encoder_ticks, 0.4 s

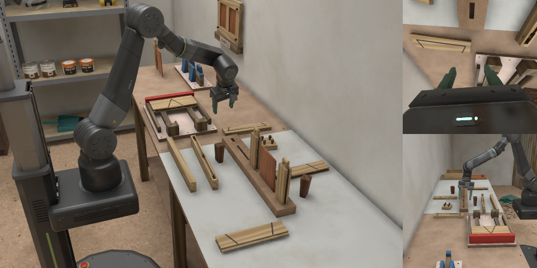R joints -17 38 76 22 56 -91, 605 173 141, 10 35 -93, -98 -10 -15, 67. Torso joints 463. Base. Camera 41 -1206 864, 28 82 -50, 95 -32 -1
1856,2481,2910,2294,2684,1014,67,463,0,0,2048

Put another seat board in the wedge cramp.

1947,2502,2873,2241,2679,1230,69,463,0,0,2048
